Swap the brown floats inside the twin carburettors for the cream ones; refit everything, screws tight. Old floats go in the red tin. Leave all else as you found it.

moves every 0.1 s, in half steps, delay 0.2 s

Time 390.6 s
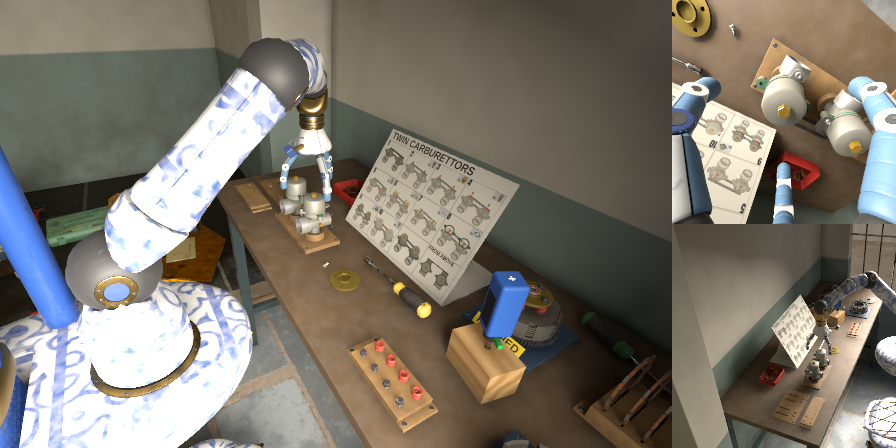C531 R489599463500600499452500588125t500430647i561535647m439535647e480521384

Rt500504500i490494500m510495500
Rt500505500i490495500m509495500
Rt500507500i490495500m509494500
Rt500508500i490495500m510494500
Rt500508500i496498500m504498500
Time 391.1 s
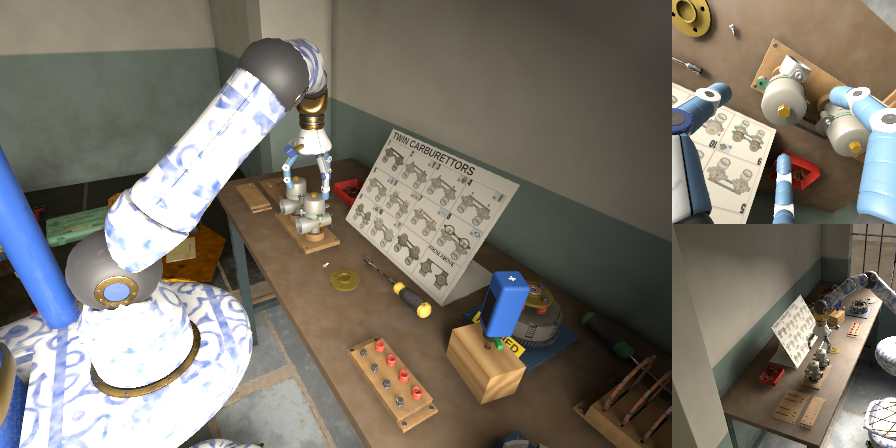C531 R489599463500600499452500588098t500439647i547527647m452528647e480521384

Rt500508500i496497500m504498500
Rt500508500m503498500
Rt500498500m502499500
Rt500509499i484491497m516490497
Rt500503500i499500500m501499500
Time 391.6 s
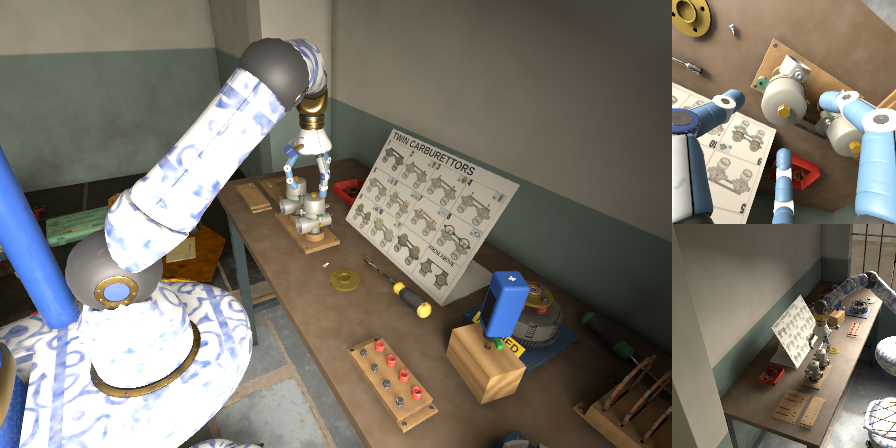C531 R489599463500600499452500588080t500450647i540523647m459524647e480521384

Rt500504499i503502500m498501500
hold
hold
hold
hold
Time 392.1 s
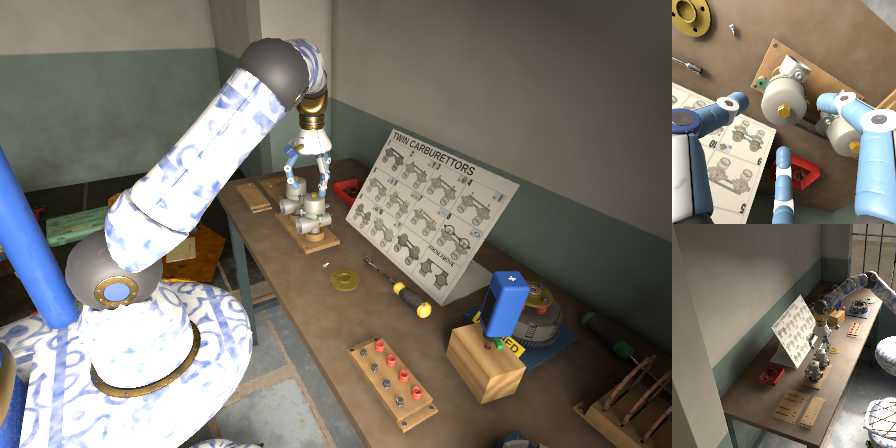C531 R489599463500600499452500588075t500454646i539523646m461522647e480521384

R500516500e508508500
R502534501500502500500e513514503
R502542501e512516505
R500542500
R500538500
R500532500
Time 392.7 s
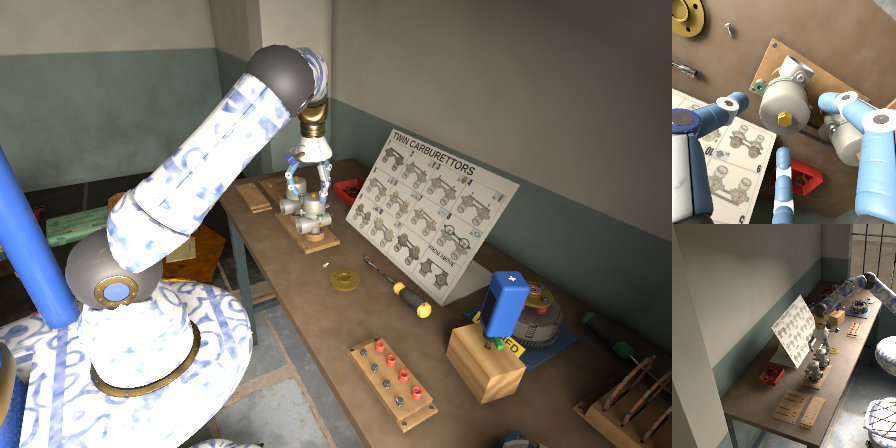C531 R489606463500600499453501588076t500454646i540523646m461522647e483524385

R500518500
hold
hold
Rt500503500i498499500m503499500
Rt500508500i493496500m507496500
